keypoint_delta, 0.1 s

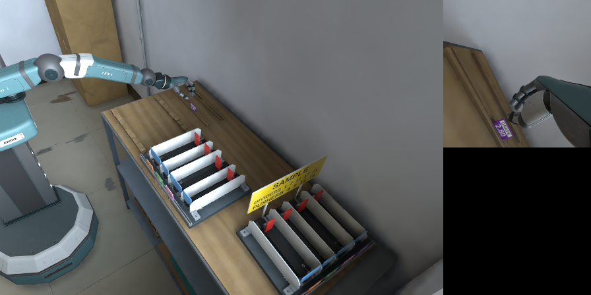R -94 867 1183, 52 85 -3, 64 -37 67, 13, tips 14 33 124, 24 61 126, 6 61 125. Base. Camera 948, 5 72 70, 100 -7 0

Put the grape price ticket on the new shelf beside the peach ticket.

R519514478502498494497503487t500500500i500500500m500500500 B500500500
